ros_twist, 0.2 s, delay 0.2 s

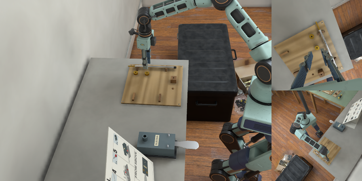R 624 -65 917, 2 0 -100, 6 -100 0, 36. Base. Camera 113 1065 1957, 33 -63 -71, -92 -39 -9

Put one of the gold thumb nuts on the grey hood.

twist: {linear: {x: 0.003, y: 0.000, z: -0.002}, angular: {x: 0.00, y: 0.00, z: 0.00}}
gripper: {position: 0.036}
cmd_vel: {linear: {x: 0.000, y: 0.000}, angular: {z: 0.00}}
